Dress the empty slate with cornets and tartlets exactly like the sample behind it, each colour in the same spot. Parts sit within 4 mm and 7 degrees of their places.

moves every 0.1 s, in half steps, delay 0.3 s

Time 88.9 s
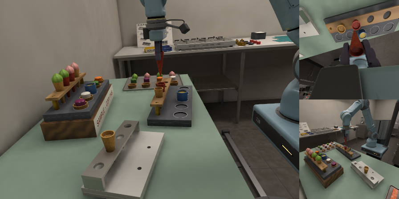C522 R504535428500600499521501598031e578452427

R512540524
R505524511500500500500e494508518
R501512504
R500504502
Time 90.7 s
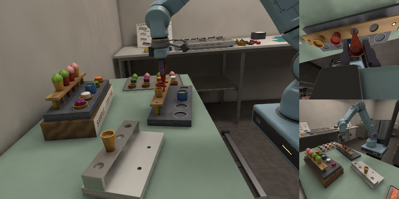C522 R506554441501600499520501598031e573459438

R500522500
R500516500
R500508500
R500502500
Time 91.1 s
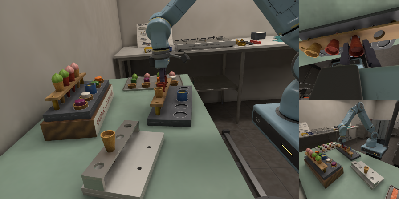C522 R506562442500600499520501598031e569461439

hold
hold
R500502500500500500509
hold
hold
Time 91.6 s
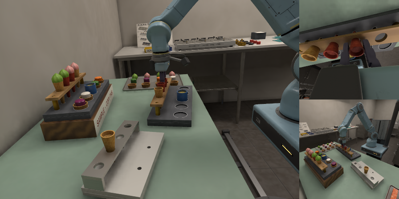C522 R506564442500600499520501598031e569461439

hold
R500492500
R500478498
R499462494
